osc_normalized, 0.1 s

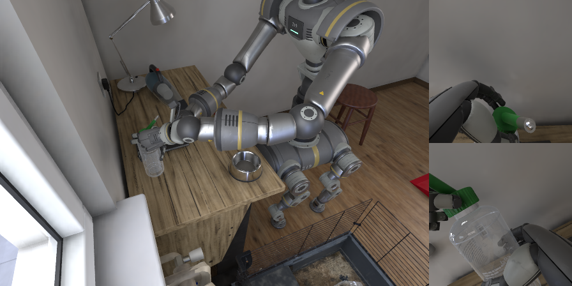R 809 111 825, 40 86 -31, 91 -42 0, 58, tips 13 5 104, 18 75 105, 4 76 105, -10 77 102, -22 76 91. L 810 106 930, 12 -81 -57, -99 -14 1, 45, tips 13 -10 104, 20 -67 105, 5 -68 105, -8 -34 56, -18 -33 50. Camera 819 747 1453, -27 -68 -69, -93 37 -1

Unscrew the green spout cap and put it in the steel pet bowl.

[0.000, 0.000, 0.000, 0.000, 0.000, 0.000, -0.07, 0.000, 0.000, 0.000, 0.000, 0.000, 0.000, 0.000, 0.000, 0.000, 0.000, 0.000, 0.000, 0.000, 0.000, 0.000, 0.005, 0.000, -0.002, 0.000, 0.000, 0.000, 0.09, 0.000, 0.000, 0.000, 0.000, 0.008, 0.000, 0.000, 0.008, 0.000, 0.000, 0.000, 0.000, 0.000, 0.000, 0.000]
